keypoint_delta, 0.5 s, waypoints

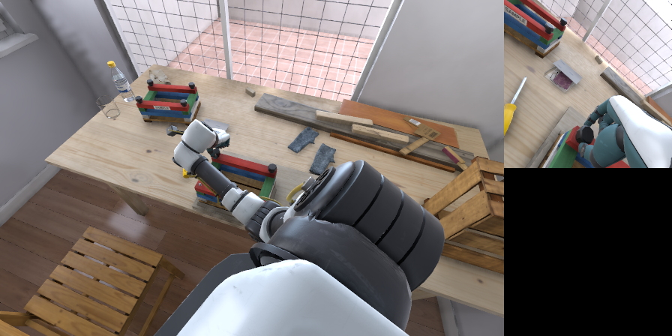R -137 635 536, -2 100 1, 25 0 97, 13, tips 11 29 124, 17 68 126, 6 45 62, -10 43 56, -22 42 51. Base. Head -51 54. Camera 793, 0 81 59, 100 0 0

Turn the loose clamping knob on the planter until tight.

R500485499496500483506500518t502487500i499512500m500498507r500497505l501497504 B500500500
